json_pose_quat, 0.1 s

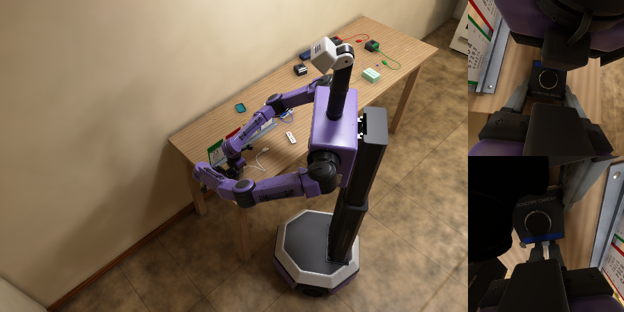R 454 -30 26, -10 -12 -99, 77 -63 0, 15. L 504 31 29, -39 -47 -79, -77 63 0, 65. Base. Camera 149 1069 1523, 18 -61 -77, -98 -20 -7
{"right": {"position": [0.454, -0.030, 0.026], "rotation": [0.035, 0.901, 0.427, -0.073], "gripper": 0.015}, "left": {"position": [0.504, 0.031, 0.029], "rotation": [0.291, 0.405, -0.855, 0.138], "gripper": 0.065}, "base": [0.000, 0.000, 0.000]}

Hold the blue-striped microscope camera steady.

{"right": {"position": [0.456, -0.027, 0.026], "rotation": [0.031, 0.901, 0.427, -0.069], "gripper": 0.000}, "left": {"position": [0.502, 0.030, 0.028], "rotation": [0.293, 0.405, -0.855, 0.137], "gripper": 0.055}}
